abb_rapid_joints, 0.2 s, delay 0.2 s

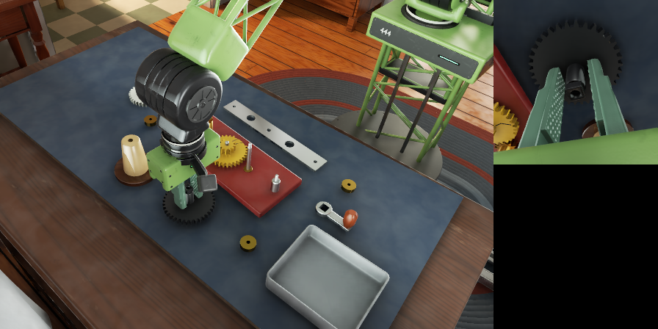R joints -3 55 74 0 52 93, 1038 44 34, 0 0 -100, 100 0 0, 26. Torso joints 583. Camera 1302 413 606, -51 -46 -73, -71 71 5
MoveAbsJ [-2.6,54.7,73.5,-0.1,52.0,92.6], vmax, fine, tool0;
g_MoveTo 26.2;
Set_torso [582.6];

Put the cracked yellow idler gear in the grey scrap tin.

MoveAbsJ [-2.6,54.0,73.4,-0.1,52.7,92.6], vmax, fine, tool0;
g_MoveTo 26.0;
